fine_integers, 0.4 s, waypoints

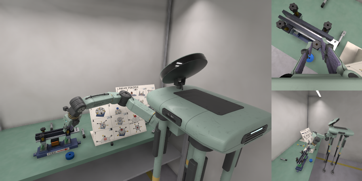R 481 586 1028, 49 27 -83, 50 -87 0, 26. Base. Camera -422 581 1580, 83 -44 -33, -46 -89 3
48133,58559,102839,-27761,-7382,-8507,2606,0,0,0

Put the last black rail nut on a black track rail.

48153,58567,102060,-27772,-7378,-8503,25,-1,1,0
